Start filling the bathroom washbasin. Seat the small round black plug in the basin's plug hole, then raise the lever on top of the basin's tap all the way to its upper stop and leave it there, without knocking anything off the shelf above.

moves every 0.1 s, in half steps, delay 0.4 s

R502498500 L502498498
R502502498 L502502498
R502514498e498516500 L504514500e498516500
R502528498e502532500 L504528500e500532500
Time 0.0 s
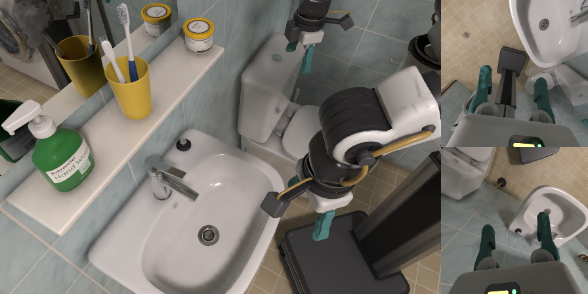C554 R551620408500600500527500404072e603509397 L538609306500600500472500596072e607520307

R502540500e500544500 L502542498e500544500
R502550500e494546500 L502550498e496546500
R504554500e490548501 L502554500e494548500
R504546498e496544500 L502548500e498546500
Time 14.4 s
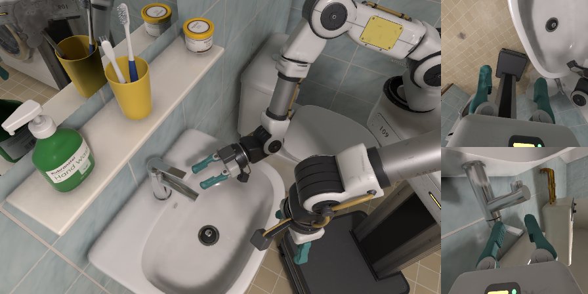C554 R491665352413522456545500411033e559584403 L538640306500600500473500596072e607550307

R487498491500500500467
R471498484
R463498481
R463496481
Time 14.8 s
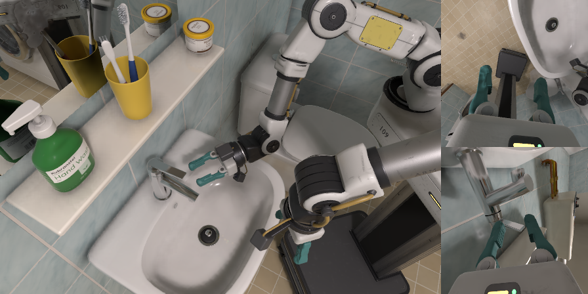C554 R489663352411517457544500410033e559585404 L538640306500600500473500596072e607550307

R469490486
R479482492
R486476499e502494504
R490470503
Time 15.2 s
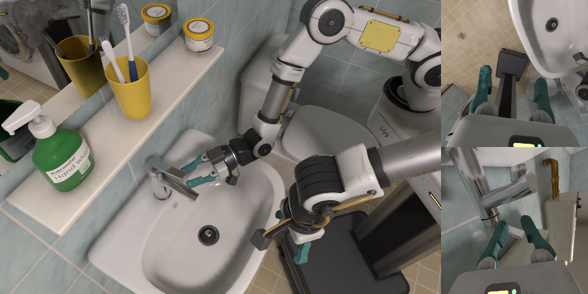C554 R483663349411517457544500410009e558587402 L538640305500600500473500596072e607550307

R492468505
R494470504
R496474504
R498476504
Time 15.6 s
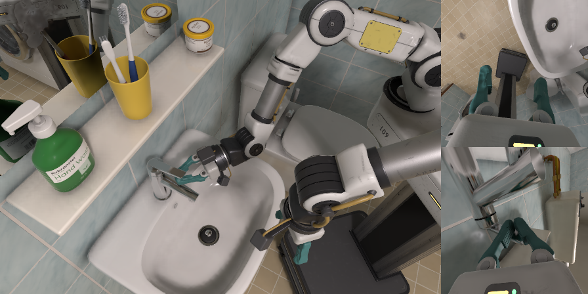C554 R478660348412518457544500410000e558587401 L538640305500600500473500596072e607550307

R500484502
hold
hold
R520500500500500504540
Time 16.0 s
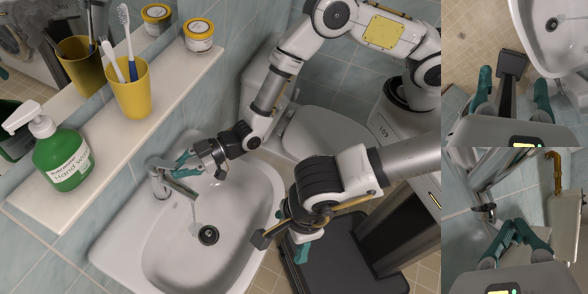C554 R476655349412518457544500410000e559583402 L538640306500600500473500596072e607550307

R542512501500500504540
R565514513500500500540
R572502523500500500540
R574494528500500500540
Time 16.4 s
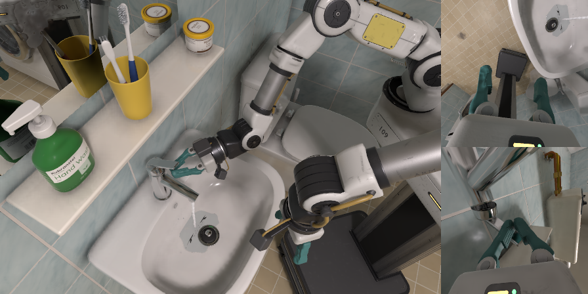C554 R476655349412518457544500410000e559582402 L538640305500600500472500596072e607550307

R570494527500500500533
R562494523
R549494518e509490519
R527496510e505498512
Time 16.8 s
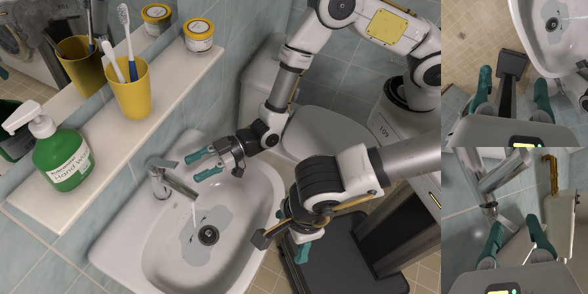C554 R489656352412518457544500410050e561579404 L538640306500600500473500596072e607550307

R512498503
hold
hold
hold
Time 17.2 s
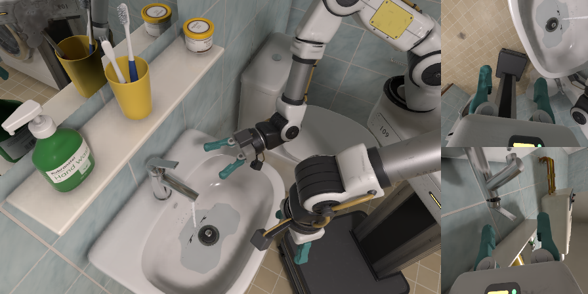C554 R501655357411518457544500410072e564574407 L538640305500600500472500596072e607550307

hold
hold
hold
hold
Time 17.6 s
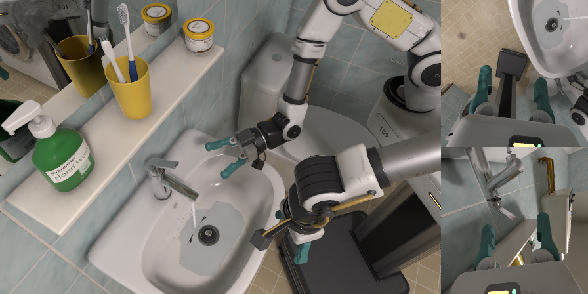C554 R501655357412518457544500410072e564574408 L538640305500600500473500596072e607550307

hold
hold
hold
hold
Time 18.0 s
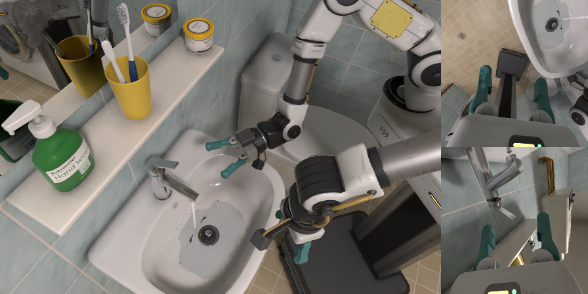C554 R501655357412518457544500410072e564574408 L538640306500600500473500596072e607550307

R502498500
hold
hold
hold
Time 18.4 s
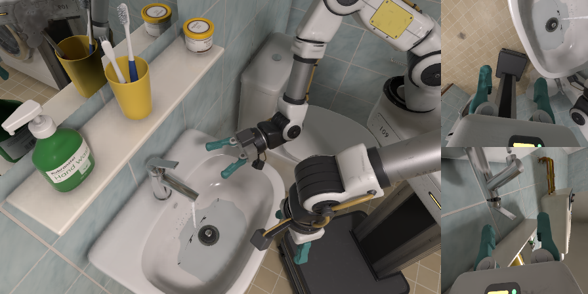C554 R501655357412518457544500410072e564574408 L538640306500600500473500596072e607550307

hold
hold
hold
hold
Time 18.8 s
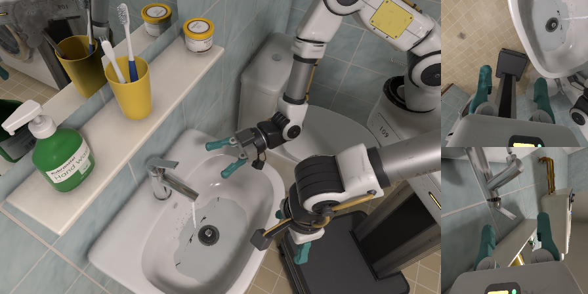C554 R501655357412518457544500410072e564574408 L538640306500600500473500596072e607550307

done
